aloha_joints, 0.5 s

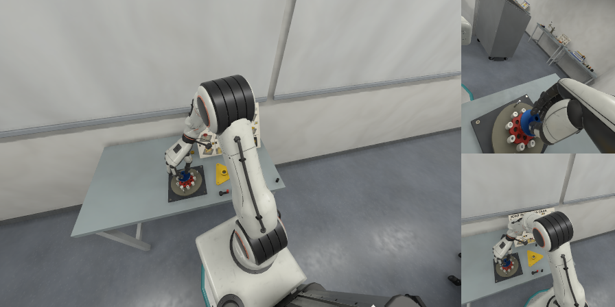R joints 0 28 109 -114 -74 70, 520 137 105, -1 5 -100, -21 98 5, 11, tips 23 51 176, 34 84 178, 9 82 177, -14 61 80, -31 59 73. Torso joints 542. Camera 10 121 804, 56 -30 -77, -47 -88 0
[0.004, 0.481, 1.895, -1.998, -1.291, 1.228, 0.08, 0.023, 0.051, 0.176, 0.034, 0.084, 0.178, 0.009, 0.082, 0.177, -0.014, 0.061, 0.080, -0.031, 0.059, 0.073, 0.542]

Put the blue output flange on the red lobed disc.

[-0.043, 0.607, 1.724, -2.077, -1.513, 1.163, 0.00, 0.024, 0.078, 0.165, 0.030, 0.066, 0.171, 0.008, 0.070, 0.171, -0.015, 0.061, 0.080, -0.031, 0.059, 0.073, 0.542]
